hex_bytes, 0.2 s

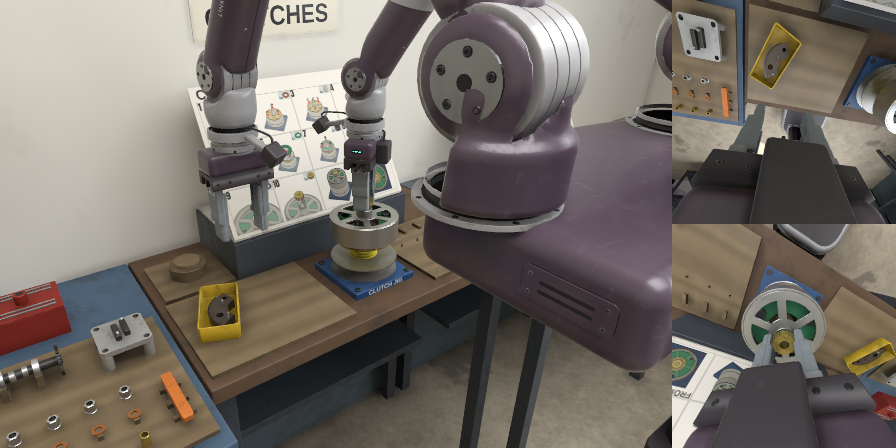R 48 372 850, 1 100 -1, -31 0 -95, 29. L -145 337 675, 0 100 -1, 82 1 58, 52. Base. Camera 532, 0 44 90, 100 1 0

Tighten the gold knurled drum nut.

800800800800800800887800800800800800800714800800800
